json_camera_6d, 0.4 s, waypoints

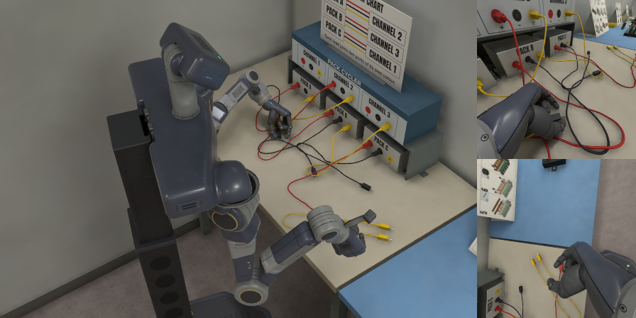R 328 194 1562, 32 -28 90, 39 91 14, 13, tips 16 27 124, 15 67 125, 7 43 74, -10 40 66, -22 39 59. L 157 -88 2116, 3 99 13, -100 2 6, 14, tips 15 -27 124, 15 -67 125, 6 -43 74, -10 -40 66, -22 -39 60. Base. Camera 2266, -6 -72 -69
{"right": {"position": [0.328, 0.194, 1.562], "rotation": [0.862, -0.308, -0.403, 0.392, 0.908, 0.145], "gripper": 0.013, "thumb": [0.016, 0.027, 0.124], "index": [0.015, 0.067, 0.125], "middle": [0.007, 0.043, 0.074], "ring": [-0.010, 0.040, 0.066], "little": [-0.022, 0.039, 0.059]}, "left": {"position": [0.157, -0.088, 2.116], "rotation": [-0.056, 0.129, -0.990, -0.998, 0.025, 0.059], "gripper": 0.014, "thumb": [0.015, -0.027, 0.124], "index": [0.015, -0.067, 0.125], "middle": [0.006, -0.043, 0.074], "ring": [-0.010, -0.040, 0.066], "little": [-0.022, -0.039, 0.060]}, "base": [0.000, 0.000, 0.000]}

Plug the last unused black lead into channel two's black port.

{"right": {"position": [0.328, 0.194, 1.562], "rotation": [0.862, -0.308, -0.403, 0.392, 0.908, 0.145], "gripper": 0.013, "thumb": [0.016, 0.028, 0.124], "index": [0.015, 0.068, 0.125], "middle": [0.007, 0.044, 0.074], "ring": [-0.010, 0.040, 0.066], "little": [-0.022, 0.039, 0.059]}, "left": {"position": [0.157, -0.095, 2.125], "rotation": [-0.054, 0.129, -0.990, -0.998, 0.025, 0.058], "gripper": 0.006, "thumb": [0.015, -0.033, 0.122], "index": [0.016, -0.060, 0.123], "middle": [0.006, -0.043, 0.072], "ring": [-0.010, -0.041, 0.064], "little": [-0.021, -0.040, 0.058]}, "base": [0.000, 0.000, 0.000]}
